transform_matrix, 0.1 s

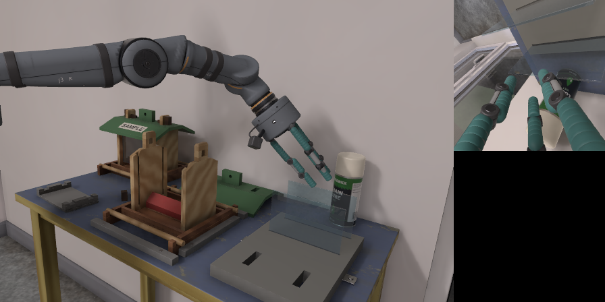R 880 -169 137, 49 -47 -74, -54 50 -68, 39. Base. Camera 295 -697 385, 51 82 -26, 86 -51 5
matrix: -0.684 -0.543 0.486 0.880 -0.729 0.497 -0.471 -0.169 0.014 -0.677 -0.736 0.137; gripper: 0.039
base: 0.000 0.000 0.000

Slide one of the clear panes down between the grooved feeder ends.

matrix: -0.682 -0.544 0.489 0.880 -0.731 0.494 -0.470 -0.169 0.014 -0.678 -0.735 0.137
